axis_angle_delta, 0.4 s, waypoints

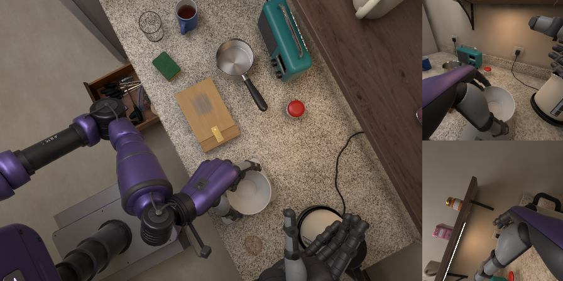R 899 -118 346, 63 76 17, 77 -59 -23, 168, tips 26 -18 216, 37 182 218, 7 183 219, -22 184 213, -49 181 180. L 775 4 118, 42 -48 -77, -77 -64 -2, 96, tips 27 2 218, 26 -162 219, 11 -79 110, -18 -74 98, -39 -73 89. Camera 725 160 1074, 2 5 -100, 89 -46 0

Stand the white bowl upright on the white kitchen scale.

right position: 0.0 0.0 0.0; rotation: -0.20 -0.21 -0.96 0.1
left position: -0.1 -0.1 -3.6; rotation: -0.53 0.42 -0.73 1.5; gripper: 8.1; thumb: 0.2 -3.2 0.2; index: 0.2 3.2 0.1; middle: 0.0 0.0 0.0; ring: 0.0 -0.1 -0.1; little: 0.1 0.0 0.0
